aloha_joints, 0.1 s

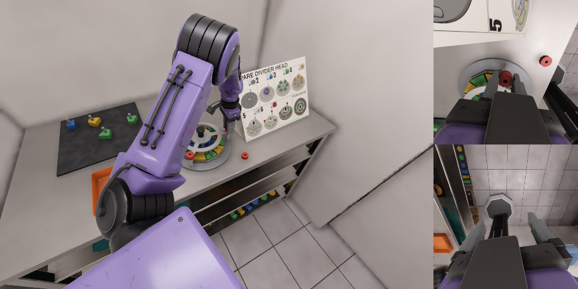R joints 151 45 66 107 -3 -123 99, 388 -170 385, 0 0 -100, 0 -100 0, 94. L joints 135 13 -28 88 31 -55 -42, 497 487 93, 1 0 -100, -29 -96 0, 30. Torso joints 734. Base. Head 52 48. Camera 99 62 629, 41 53 -74, 79 -62 0
[2.351, 0.225, -0.495, 1.540, 0.538, -0.960, -0.734, 0.32, 2.630, 0.786, 1.144, 1.871, -0.044, -2.149, 1.732, 1.00, 0.734, 0.000, 0.000, 0.000, 0.906, 0.838]

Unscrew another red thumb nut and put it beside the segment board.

[2.295, 0.128, -0.582, 1.538, 0.730, -1.006, -0.215, 0.00, 2.631, 0.787, 1.144, 1.871, -0.043, -2.150, 1.732, 1.00, 0.734, 0.000, 0.000, 0.000, 0.905, 0.837]
